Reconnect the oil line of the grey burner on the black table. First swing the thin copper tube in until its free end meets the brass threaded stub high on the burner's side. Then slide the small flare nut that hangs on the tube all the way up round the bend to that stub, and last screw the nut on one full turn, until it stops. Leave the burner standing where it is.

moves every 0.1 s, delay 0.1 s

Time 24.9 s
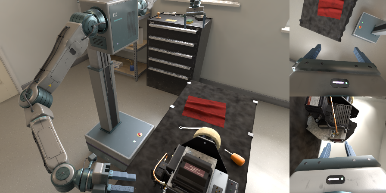C537 R494641317599516498516404524045e390611390 L589589560505596471404512524110e544533656

hold
hold
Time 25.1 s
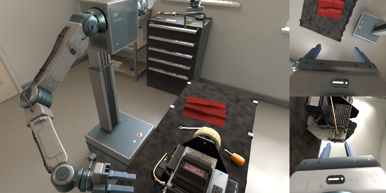C537 R494641317599516498516404524045e390611390 L589589560505596471404512524110e544533656

hold
hold
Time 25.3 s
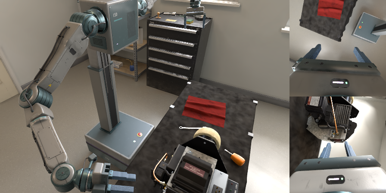C537 R494641317599516498516404524045e390611390 L589589560505596471404512524110e544533656

done
